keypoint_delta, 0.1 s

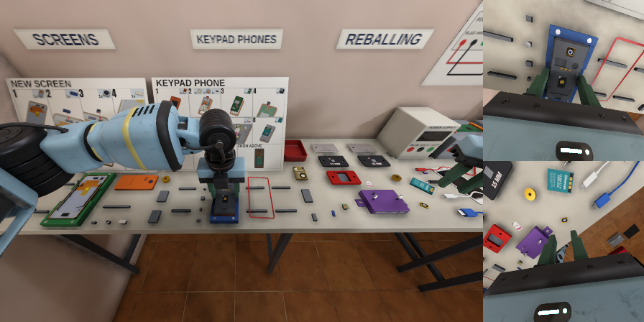R 529 321 246, 0 100 1, 87 0 -49, 28. L -47 389 270, 1 100 0, 100 -1 1, 55. Base. Head 0 44. Camera 1274, 0 70 72, 100 0 0

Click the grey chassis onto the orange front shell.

R500500500 L500501500491500500509500500 B500500500 E500500
